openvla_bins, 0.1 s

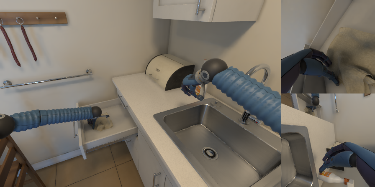R 274 5 714, 39 55 74, -67 -38 64, 18, tips 15 25 144, 23 58 142, 6 58 142, -11 58 138. L -402 266 1147, -22 86 45, 47 50 -73, 52, tips 13 -8 144, 23 -74 142, 6 -75 142, -11 -75 138. Camera 1457, 0 -86 -51

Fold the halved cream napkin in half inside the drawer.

128 128 128 128 128 128 38 128 128 128 128 128 128 128 128 128 128 128 128 128 128 128 128 128 128 115 128 128 128 128 128 128 128 128 128 128 128 128
